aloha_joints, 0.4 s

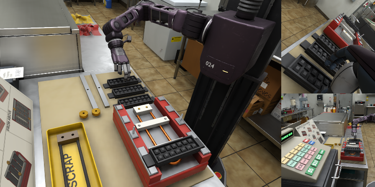R joints 102 103 -112 119 124 -59 -68, 314 -304 49, 5 13 -99, 33 93 14, 52, tips 13 7 104, 20 72 105, 5 71 105, -8 34 56, -18 32 50. Torso joints 578. Base. Camera 797 207 484, -62 -51 -60, -70 71 11
[1.781, 1.795, -1.950, 2.078, 2.163, -1.032, -1.178, 0.64, 0.013, 0.007, 0.104, 0.020, 0.072, 0.105, 0.005, 0.071, 0.105, -0.008, 0.034, 0.056, -0.018, 0.032, 0.050, 0.578, 0.000, 0.000, 0.000]

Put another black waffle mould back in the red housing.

[1.760, 1.779, -1.989, 2.069, 2.162, -0.983, -1.212, 0.64, 0.013, 0.007, 0.104, 0.020, 0.072, 0.105, 0.005, 0.072, 0.105, -0.008, 0.034, 0.056, -0.017, 0.032, 0.050, 0.578, 0.000, 0.000, 0.000]
